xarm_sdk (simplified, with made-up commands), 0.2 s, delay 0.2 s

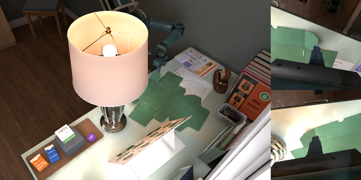R 435 -211 71, 1 -1 -100, -7 100 -1, 0. L 419 50 71, -1 2 -100, -7 100 2, 0. Base. Camera 1052 -916 1136, -43 50 -75, 72 70 5
right.set_servo_cartesian([435.2, -211.2, 70.9, -179.4, 0.3, -176.1])
right.set_gripper_position(0)
left.set_servo_cartesian([419.2, 49.7, 71.5, 178.9, -0.5, -176.2])
left.set_gripper_position(0)
base.move(0.0, 0.0, 0.0)

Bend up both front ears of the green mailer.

right.set_servo_cartesian([452.0, -185.3, 52.7, -179.4, 0.1, -171.1])
left.set_servo_cartesian([419.4, 49.8, 71.0, 178.9, -0.5, -176.2])
